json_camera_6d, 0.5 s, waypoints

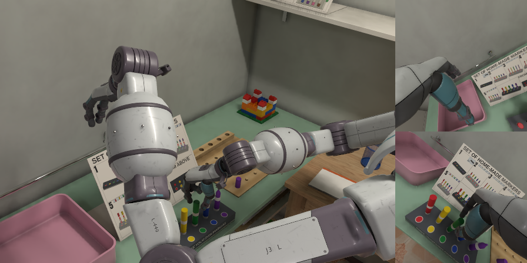R -2 232 1327, -7 84 54, -84 -35 42, 17, tips 20 32 153, 23 84 155, 9 55 82. L -224 -7 1074, -5 84 54, 77 38 -52, 119, tips 22 14 152, 30 -130 154, 6 -130 154. Base. Camera 1050, 6 -84 -54
{"right": {"position": [-0.002, 0.232, 1.327], "rotation": [-0.543, 0.424, -0.725, -0.837, -0.346, 0.424], "gripper": 0.017, "thumb": [0.020, 0.032, 0.153], "index": [0.023, 0.084, 0.155], "middle": [0.009, 0.055, 0.082]}, "left": {"position": [-0.224, -0.007, 1.074], "rotation": [0.641, -0.383, 0.665, 0.766, 0.380, -0.518], "gripper": 0.119, "thumb": [0.022, 0.014, 0.152], "index": [0.030, -0.130, 0.154], "middle": [0.006, -0.130, 0.154]}, "base": [0.000, 0.000, 0.000]}

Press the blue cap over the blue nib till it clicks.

{"right": {"position": [0.032, 0.181, 1.345], "rotation": [-0.557, 0.418, -0.718, -0.827, -0.356, 0.434], "gripper": 0.028, "thumb": [0.021, 0.024, 0.153], "index": [0.021, 0.092, 0.155], "middle": [0.008, 0.054, 0.092]}, "left": {"position": [-0.224, -0.007, 1.074], "rotation": [0.641, -0.383, 0.665, 0.766, 0.380, -0.519], "gripper": 0.119, "thumb": [0.022, 0.014, 0.152], "index": [0.030, -0.130, 0.154], "middle": [0.006, -0.130, 0.154]}, "base": [0.000, 0.000, 0.000]}
